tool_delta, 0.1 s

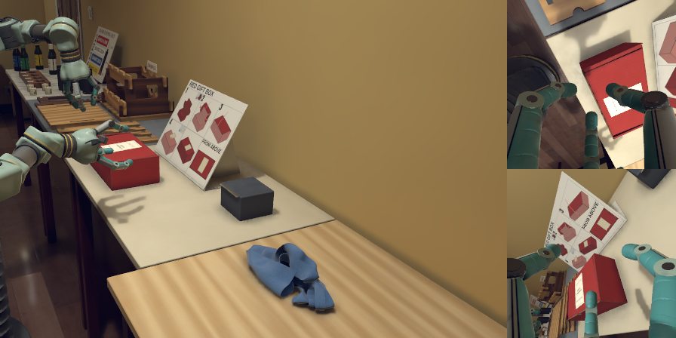R -345 457 1302, 64 24 73, -23 97 -12, 88, tips 0 -52 147, 45 26 147, -45 26 146. L -545 426 1628, 17 98 8, 75 -18 64, 44, tips 0 30 147, 26 -15 146, -26 -15 147. Base. Camera 635, 2 36 93, 100 -5 0

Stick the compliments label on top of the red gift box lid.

R500500500500500500501t500500500i500499499m500500500 L508499497501501500501t500500500i500500500m500500500 B500500500
